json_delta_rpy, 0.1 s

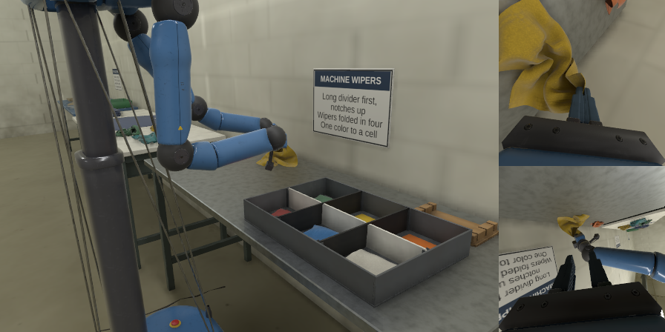R 473 -41 201, 50 81 -31, -85 53 0, 28. L 732 284 118, 69 55 -47, 22 46 86, 2. Base. Camera -270 -1125 512, 49 82 -29, 85 -52 -5

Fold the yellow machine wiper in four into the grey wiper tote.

{"right": {"position": {"x": 0.4, "y": 0.1, "z": 4.4}}, "left": {"position": {"x": 0.1, "y": 1.0, "z": 3.9}, "grip": 0.00}}
